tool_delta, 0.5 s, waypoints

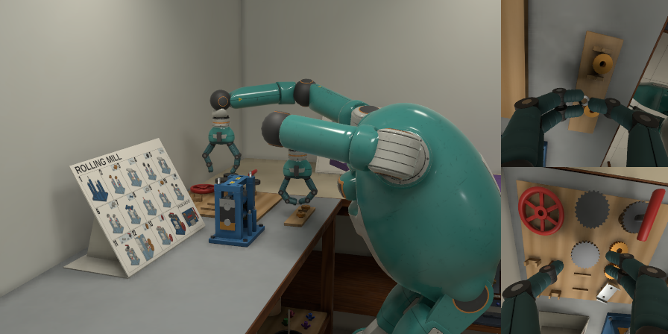R -100 451 2016, 1 100 0, 99 -1 -15, 62, tips 0 -40 145, 12 39 146, -12 39 146. L 145 527 1828, 0 100 0, 99 0 -17, 5, tips 0 13 129, 12 -9 131, -12 -8 130. Base. Camera 1369, 0 22 98, 100 1 0

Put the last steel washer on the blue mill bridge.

R500500500500500500501t500501500i500500500m500500500 L424446395500500500495t500497498i500503499m500502499 B500500500
